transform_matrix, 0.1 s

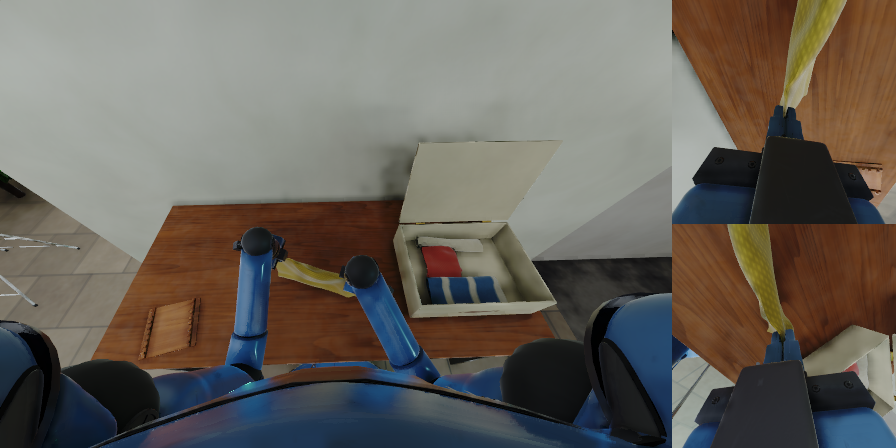R 391 -70 191, 33 0 -94, 89 -33 31, 6. L 479 178 191, 32 0 -95, -89 33 -31, 5. Base. Camera 104 -2 873, 60 -3 -80, -4 -100 0
right matrix: 0.311 0.892 0.329 0.391 0.944 -0.329 0.001 -0.070 0.109 0.310 -0.944 0.191; gripper: 0.006
left matrix: -0.313 -0.893 0.324 0.479 -0.944 0.331 0.001 0.178 -0.108 -0.305 -0.946 0.191; gripper: 0.005
base: 0.000 0.000 0.000

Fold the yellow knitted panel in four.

right matrix: 0.367 0.867 0.338 0.386 0.921 -0.389 -0.003 -0.079 0.129 0.312 -0.941 0.192; gripper: 0.005
left matrix: -0.377 -0.864 0.333 0.489 -0.917 0.399 -0.002 0.161 -0.131 -0.306 -0.943 0.192; gripper: 0.004
